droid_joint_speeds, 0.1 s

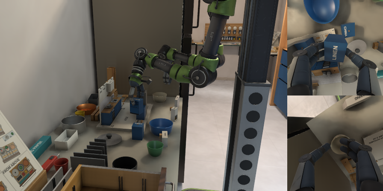R joints 26 -11 111 -40 -95 -98, 332 -421 151, 0 0 -100, 39 92 0, 23, tips 0 -21 146, 12 20 147, -12 20 147. L joints -27 4 101 -41 -106 -93, 466 101 185, 0 -1 -100, 32 95 -1, 43, tips 0 30 145, 12 -30 147, -12 -30 147. Torso joints 838. Base. Camera 220 1334 640, 16 -93 -32, -99 -16 0

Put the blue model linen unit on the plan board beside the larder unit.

[0.00, 0.00, -0.01, 0.00, 0.00, 0.00, 0.81, 0.000, 0.000, 0.000, 0.000, 0.000, 0.000, 0.000, 0.000, 0.000, -0.18, -0.07, 0.12, 0.12, 0.53, -0.70, 0.77, 0.000, 0.000, 0.000, 0.000, 0.000, 0.000, 0.000, 0.000, 0.000, 0.000, 0.000, 0.000, 0.00]
